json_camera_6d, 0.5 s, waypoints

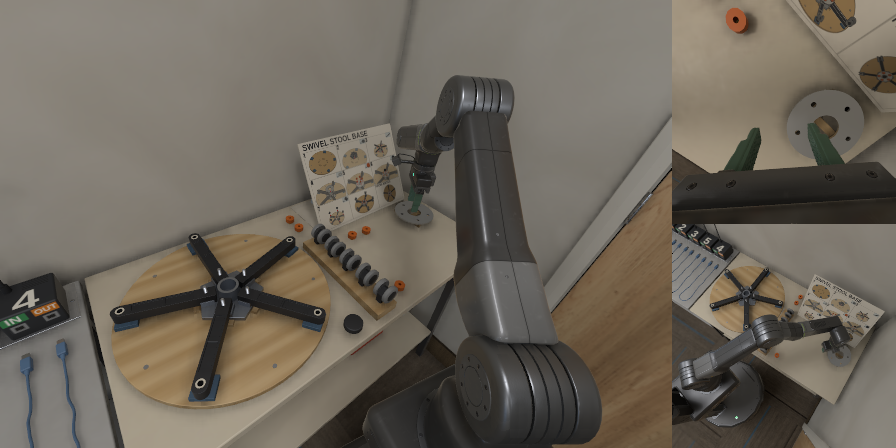R 260 -71 1034, -9 79 60, 4 -60 80, 58. Base. Camera 641, 9 -79 -61
{"arm": {"position": [0.260, -0.071, 1.034], "rotation": [-0.995, -0.094, -0.023, 0.038, -0.602, 0.798], "gripper": 0.058}, "base": [0.000, 0.000, 0.000]}

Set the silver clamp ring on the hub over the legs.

{"arm": {"position": [0.294, -0.046, 1.083], "rotation": [-0.994, -0.111, 0.014, 0.078, -0.602, 0.795], "gripper": 0.058}, "base": [0.000, 0.000, 0.000]}
